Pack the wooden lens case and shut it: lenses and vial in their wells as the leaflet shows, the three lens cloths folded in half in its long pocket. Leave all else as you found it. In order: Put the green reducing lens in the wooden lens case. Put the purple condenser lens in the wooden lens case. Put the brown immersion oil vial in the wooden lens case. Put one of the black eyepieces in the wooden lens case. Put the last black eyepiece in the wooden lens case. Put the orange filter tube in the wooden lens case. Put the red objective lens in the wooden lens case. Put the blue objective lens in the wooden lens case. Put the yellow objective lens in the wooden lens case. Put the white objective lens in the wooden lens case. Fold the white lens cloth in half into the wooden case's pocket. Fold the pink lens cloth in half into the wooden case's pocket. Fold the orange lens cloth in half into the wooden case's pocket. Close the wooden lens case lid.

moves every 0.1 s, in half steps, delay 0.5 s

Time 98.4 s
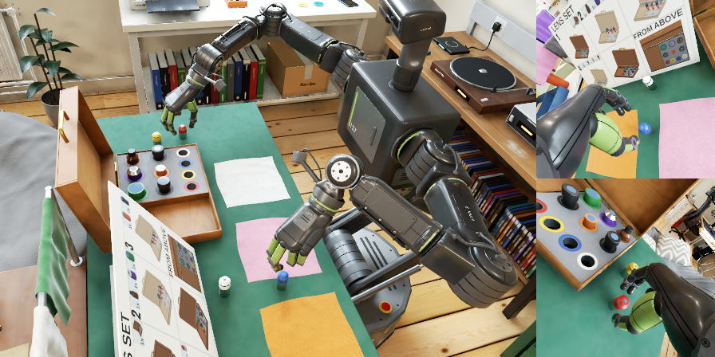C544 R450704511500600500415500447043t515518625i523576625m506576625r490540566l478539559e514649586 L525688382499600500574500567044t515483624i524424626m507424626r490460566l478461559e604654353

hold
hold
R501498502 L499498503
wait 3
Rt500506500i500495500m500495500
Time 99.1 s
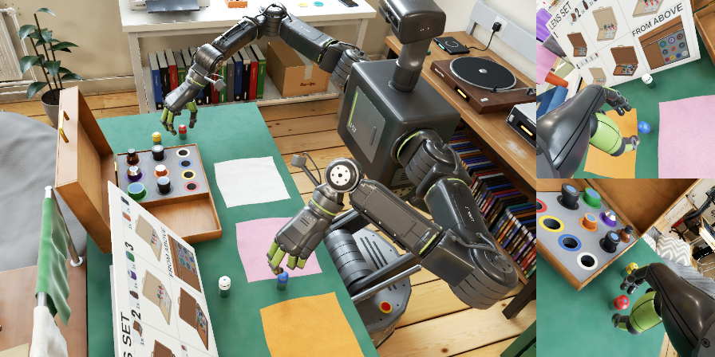C544 R450704511500600500415500447043t515518625i523576625m506576625r490540566l478539559e514649586 L525689382499600500574500567044t515483624i524424626m507424626r490460566l478461559e604655353

hold
Rt500506500i500495500
Rt500505500i500495500m501495500
Rt500504500i500495500
Rt500504500i500495500m500495500
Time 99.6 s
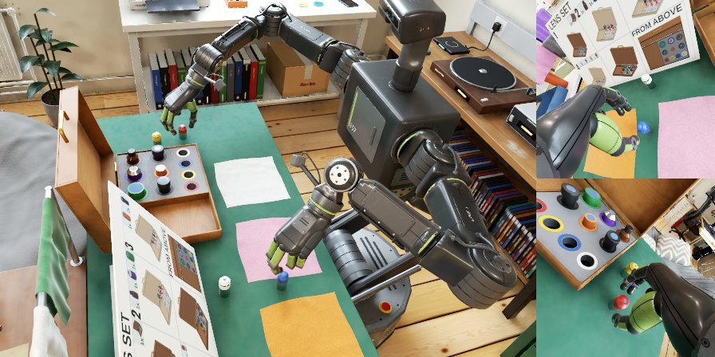C544 R450704511500600500415500447041t515519625i523575625m506575625r490540566l478539559e514649586 L524689382499600500574500567044t515483624i524424626m507424626r490460566l478461559e604655353

Rt500505500i500495500m500495500
Rt500505500i500495500m500495500
Rt500505500i500495500m500495500
Rt500500499i500499500m500495500
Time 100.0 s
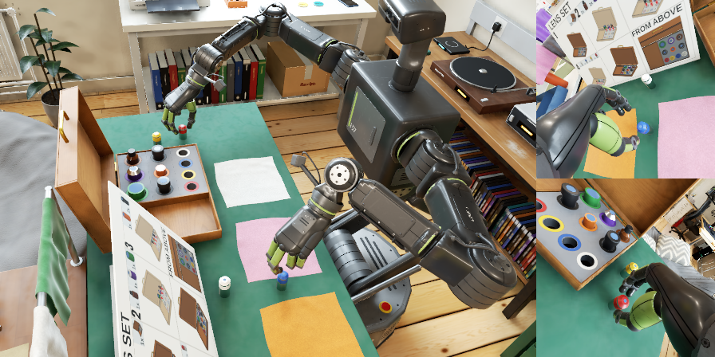C544 R450704511500600500415500447027t515526625i523568626m507568625r490540566l478539559e514649586 L524689382499600500574500567044t515483624i524424626m507424626r490460566l478461559e604655353

Rt500504498i500498499m500499499
Rt501511497i499495498m500498498r500500498l501500499
Rt501514497i499494498m500497498r500500497l501500497
Rt501512498r500500497
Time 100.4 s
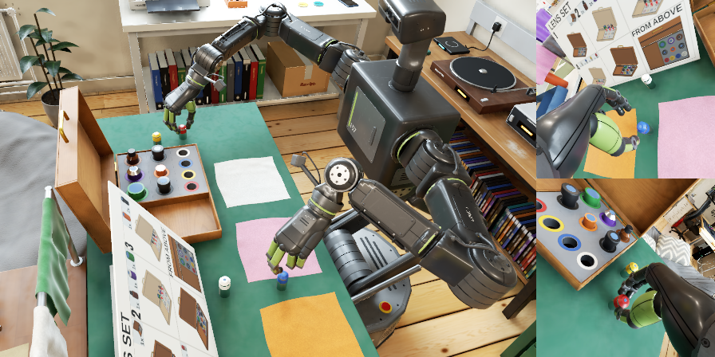C544 R450704511500600500415500447019t515529625i524563626m507563625r490540566l478539559e514649586 L524689382499600500574500567044t515483624i524424626m507424626r490460566l478461559e604655353

Rt501511497r500500497l501500497
Rm499495498r500500497
Ri499493498r500500497l500500498
Rt502511497r500500497l500500498
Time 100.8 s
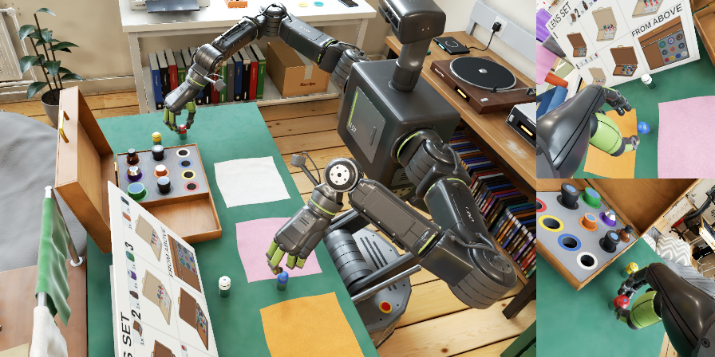C544 R450704511500600500415500447017t515531624i524563625m507563625r490540564l479539558e514649586 L524689382499600500574500567044t515483624i524424626m507424626r490460566l478461559e604655353

Rt502512497l500500498
R501492502r500501497l500501498 L501502502
R501478502l500501498 L500506500
R502456499i499492498 L499514498
R502438499t501513496r500501499l500501499 L499522498
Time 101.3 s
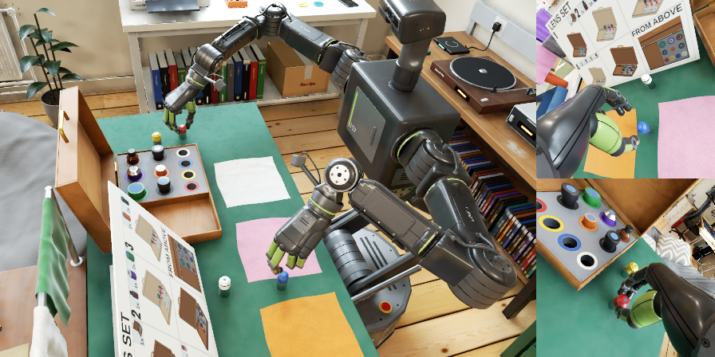C544 R450704511500600500415500447017t515531624i524563625m506562625r490540560l479539555e514649586 L524689382499600500574500567044t515483624i524424626m507424626r490460566l478461559e604655353

R504430486500496500500t501514496m500495498l500501499 L499528498
R508436466500492500500i498491497r499501499 L499530498
R515454444500488500500r499501499 L500532500
R519476428500486500500t502514496r500502499e478478460 L500532500
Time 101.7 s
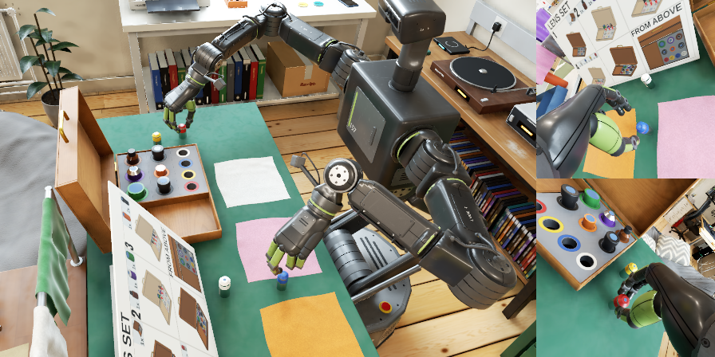C544 R450701511500600500415500447017t515531624i524563626m506562625r490541557l478540552e515648587 L524690382499600500574500567044t515483624i524424626m507424626r490460566l478461559e604655353

R520492420500484500500e475482454 L500528500
R520498420498486501500e474488453 L502524499
R522498419497486499500e476490452 L501518502
R523498421497486499500 L501512502
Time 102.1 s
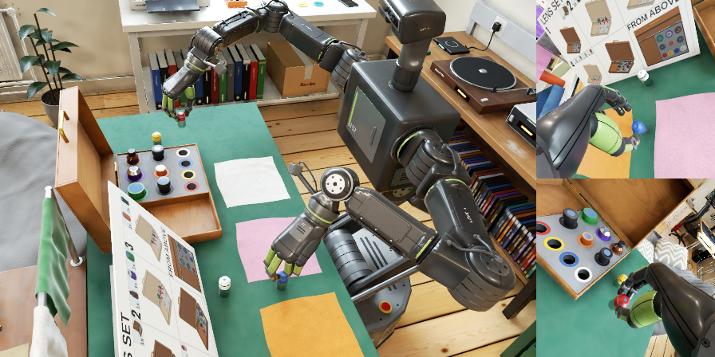C544 R451688506500600500417500444016t515531624i524563626m506562625r490542556l478541551e513643583 L524696382500600500574500567044t515483624i524424626m507424626r490460566l478461559e604657353

R521498422498486501500 L501506502
R521498422498486501500
R521498422497486499500
R520496420497484499500e482494439
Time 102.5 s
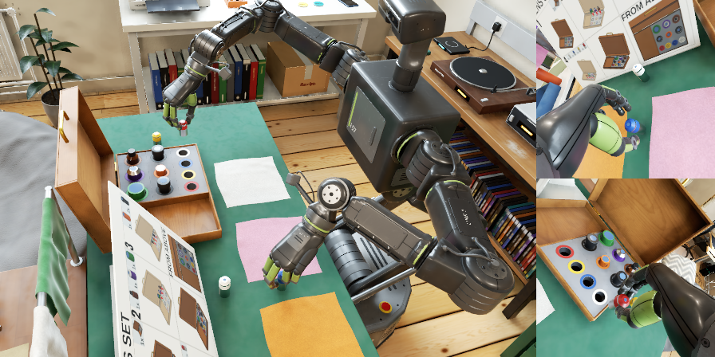C544 R455686489500600499424500435016t515531624i524563626m506562625r490543556l478541551e507640572 L523703382500600500574500567044t515483624i524424626m507424626r490460566l478461559e604659353

R521502422498486501500e484496438
R520512425498490501500e486500437
R516526443500494500500
R509538470
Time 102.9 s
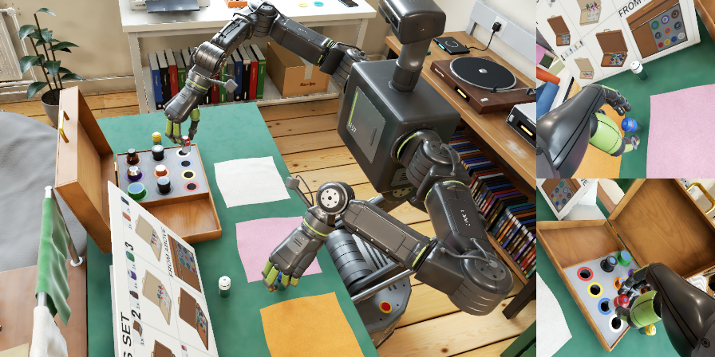C544 R459687472500600499431499427016t515531624i524563626m506562625r490543556l478541551e503640560 L523704382500600500574500567044t515483624i524424626m507424626r490460566l478461559e604659353

R505540493
R504532503
R501516502
R501506502
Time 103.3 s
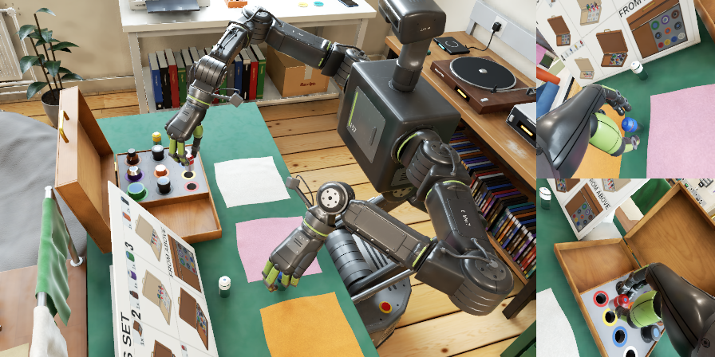C544 R463689455501600498438499422016t515531624i524563626m506562625r490543556l478541551e500640548 L523704382499600500574500567044t515483624i524424626m507424626r490460566l478461559e604659353

hold
hold
hold
hold
